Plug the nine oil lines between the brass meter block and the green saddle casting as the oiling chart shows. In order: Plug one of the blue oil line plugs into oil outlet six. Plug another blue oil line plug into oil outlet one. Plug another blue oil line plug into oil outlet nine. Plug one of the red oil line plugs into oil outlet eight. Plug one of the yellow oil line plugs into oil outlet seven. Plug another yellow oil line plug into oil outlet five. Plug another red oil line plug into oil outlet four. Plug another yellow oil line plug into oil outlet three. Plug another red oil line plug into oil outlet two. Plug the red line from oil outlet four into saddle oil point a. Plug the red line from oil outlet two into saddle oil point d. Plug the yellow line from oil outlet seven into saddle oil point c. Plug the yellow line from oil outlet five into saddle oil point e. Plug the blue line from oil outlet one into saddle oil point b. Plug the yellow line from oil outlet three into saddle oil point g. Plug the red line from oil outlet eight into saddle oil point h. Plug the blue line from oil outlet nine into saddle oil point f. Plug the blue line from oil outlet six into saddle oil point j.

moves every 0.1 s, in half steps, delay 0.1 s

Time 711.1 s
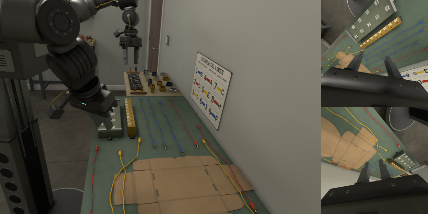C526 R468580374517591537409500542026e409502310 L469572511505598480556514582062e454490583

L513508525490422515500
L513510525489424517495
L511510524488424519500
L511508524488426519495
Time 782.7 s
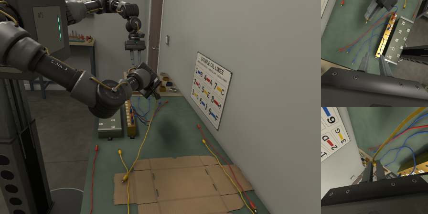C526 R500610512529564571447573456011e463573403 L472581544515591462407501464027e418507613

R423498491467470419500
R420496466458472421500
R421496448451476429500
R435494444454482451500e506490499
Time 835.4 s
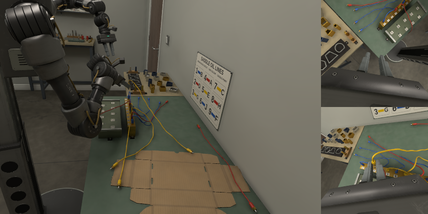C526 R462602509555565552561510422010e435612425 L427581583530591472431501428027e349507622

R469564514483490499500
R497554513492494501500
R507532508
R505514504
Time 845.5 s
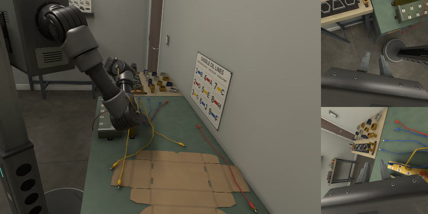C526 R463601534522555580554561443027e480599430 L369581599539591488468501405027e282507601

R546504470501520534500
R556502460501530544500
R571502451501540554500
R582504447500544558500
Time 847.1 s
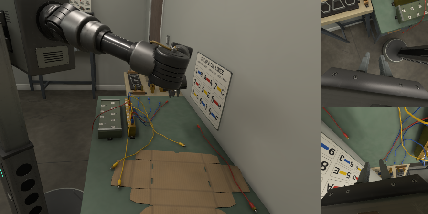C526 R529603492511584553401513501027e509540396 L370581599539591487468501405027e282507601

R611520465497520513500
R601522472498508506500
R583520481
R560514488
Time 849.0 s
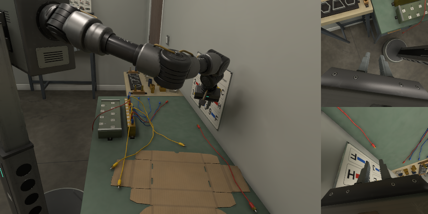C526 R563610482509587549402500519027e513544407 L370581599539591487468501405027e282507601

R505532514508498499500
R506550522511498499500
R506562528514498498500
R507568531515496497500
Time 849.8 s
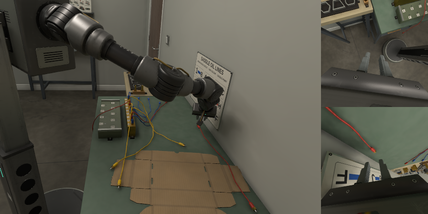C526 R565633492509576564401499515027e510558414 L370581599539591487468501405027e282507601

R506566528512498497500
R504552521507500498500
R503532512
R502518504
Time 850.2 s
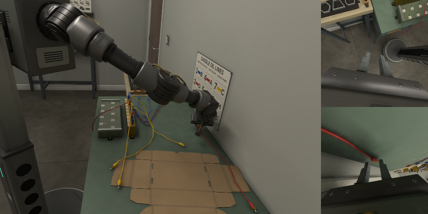C526 R567646497510571570401500514027e508567425 L370581599539591487468500405027e282507601

R500510500500500500500
hold
R500502500500500500503
R500502500500500500473
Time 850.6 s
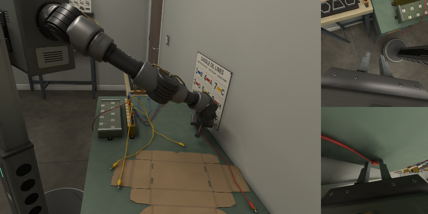C526 R567647498510571570401500514027e508568428 L370581599539591487468501405027e282507601

hold
hold
hold
hold
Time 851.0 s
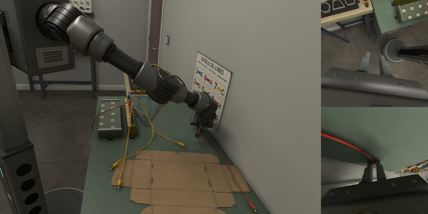C526 R567647498510571570401500514011e508568428 L370581599539591487468501405027e282507601

hold
R478482496
R456454491e491486399
R442424483498496496500
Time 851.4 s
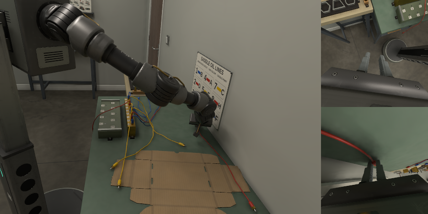C526 R564645497510571569401500514011e507568424 L370581599539591487468500405027e282507601

R437408476495490493500
R456400468486480482500
R481394462477468472500
R505396458472460468500
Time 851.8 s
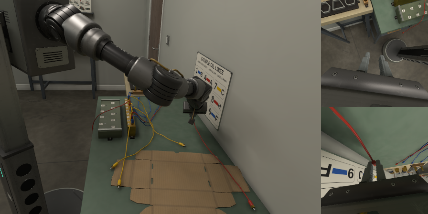C526 R553625491511575565401512503011e507557402 L370581599539591487468501405027e282507601

R520398452472458471500
R519396449482466478500
R516392447492476484500
R511392447500486490500
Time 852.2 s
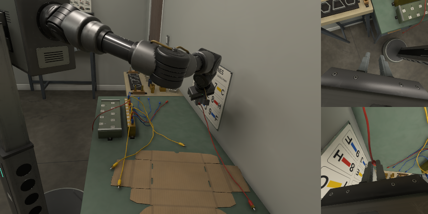C526 R556603481511583555408529474011e510540397 L370581599539591487468500405027e282507601

R508390448507494495500
R505392448510496497500
R507392449511496496500
R507394449512496497500
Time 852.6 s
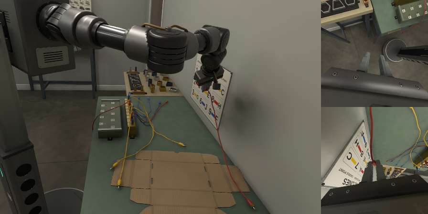C526 R558579469512580559411535471011e506527387 L370581599539591487468501405027e282507601

R507392449512498497500
R500390457511496496500
R491396475511492493500
R474430523507486488500
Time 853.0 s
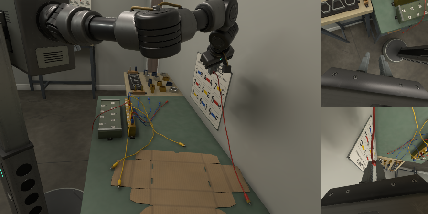C526 R559555460513574566413541472011e500515378 L370581599539591487468501405027e282507601

R456466572502482481500
R451498599498482480500
R450514606498482480500
R450522606499482482500e538554555
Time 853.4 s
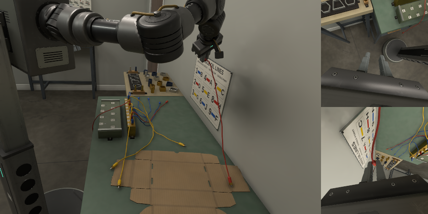C526 R549549475514572568424552461011e502518381 L370581599539591487468501405027e282507601

R451522601498482483500e538550565
R451522601496482482500e540546579
R451520601496484482500e536534581
R455518589497486485500e527516569
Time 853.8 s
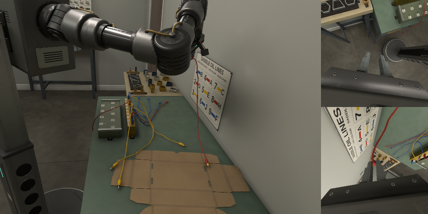C526 R539555497515571569437560451011e511529395 L370581599539591487468501405027e282507601

R460516578498488486500e522502560
R470512558499490489500e516498548
R480508538498492493500e509500530
R488504521e506504522
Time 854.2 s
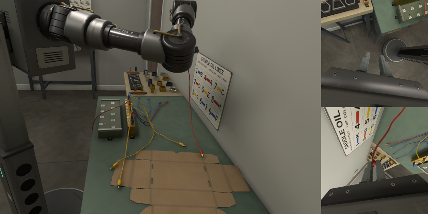C526 R531558513515571569448565445011e515531409 L370581599539591487468500405027e282507601

R494504511500498497500e503504512
R496502505
hold
hold
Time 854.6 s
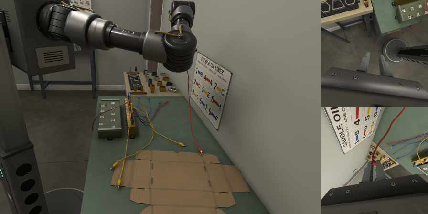C526 R530558515516571569450565444011e516531412 L370581599539591487468501405027e282507601

hold
R501500498
B500500498
B500500488
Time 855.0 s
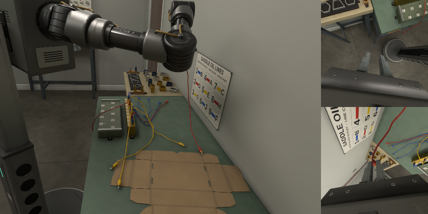C526 R530558515516571569450565444011e516531412 L370581599539591487468501405027e282507601

R500500500 B500500472
R502500497 L504500498 B500500457
L505498497 B500500447
R503502492 B500500438
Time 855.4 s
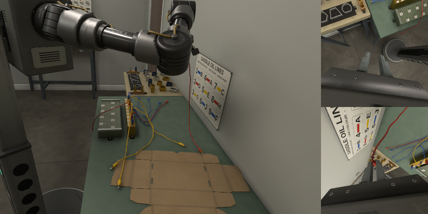C526 R534558499522571567445565449011e512531401 L383581598538591484459500409027e293507607

L502498497 B500500431
B500500429
B500500429
B500500435
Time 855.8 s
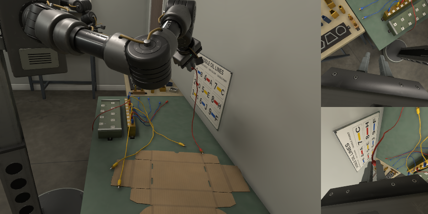C526 R538558462535571561435565461011e496531371 L411581590533591476441501419027e324507618

L499500502 B500500442
B500500453
R499498502 B500500467
R499498504 L496500502 B500500482
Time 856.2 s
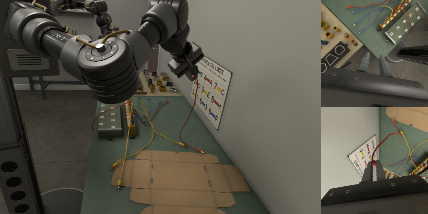C526 R536559433545571554429565473011e478531349 L432581580529591471428500430027e353507622

hold
R499498507 L496502505
hold
hold
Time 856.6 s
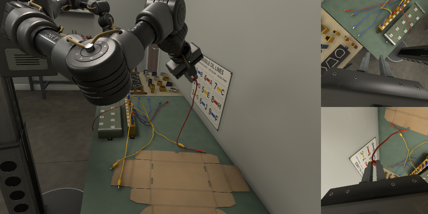C526 R535558431546571553429565474011e474531346 L433581580528591471427500432027e358507623

L501498498
hold
hold
hold
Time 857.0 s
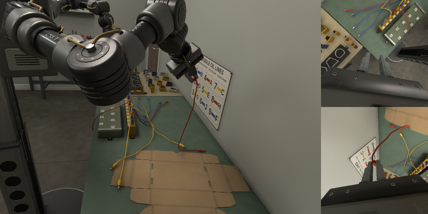C526 R535558430546571553429565474011e475531346 L434581579528591471427501431027e357507623

hold
hold
hold
hold
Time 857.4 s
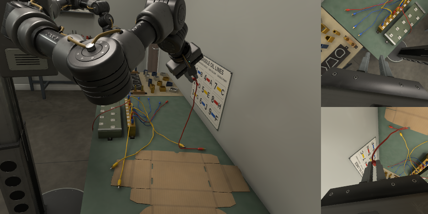C526 R535558431546571553429565474011e475531346 L433581580528591471427500431027e357507623

hold
hold
hold
hold
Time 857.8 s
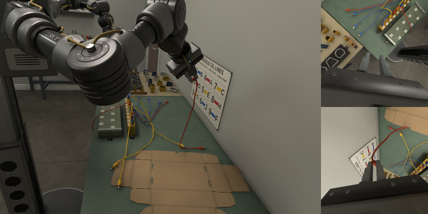C526 R535558431546571553429565474011e475531346 L434581580528591471427501431027e357507623

hold
hold
hold
hold
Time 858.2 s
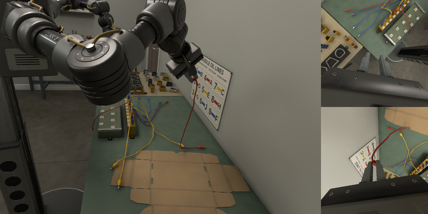C526 R535558431546571553429565474011e475531346 L434581580528591471427501431027e357507623

hold
hold
hold
hold
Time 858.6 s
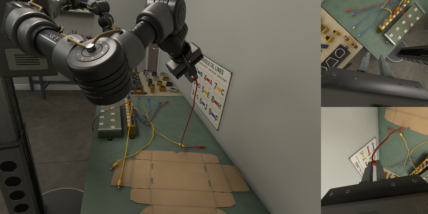C526 R535558431546571553429565474011e475531346 L434581580528591471427501431027e357507623

hold
hold
hold
R500512536497488488500
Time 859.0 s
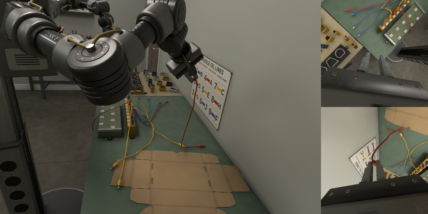C526 R535558431546571553429565474011e475531346 L434581580528591471427501431027e357507623

R499526576493476474500
R500536607488468463500
R499540624485464458500
R491542628485466455500
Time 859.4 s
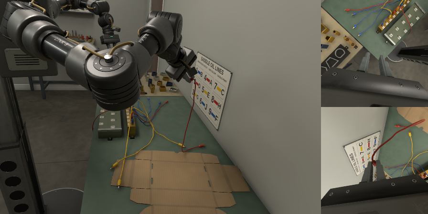C526 R535564448550565558451576457011e479537353 L433581580528591471427501431027e357507623

R479544628484466452500
R464542624484468452500
R453540618485472455500
R442540617482474458500
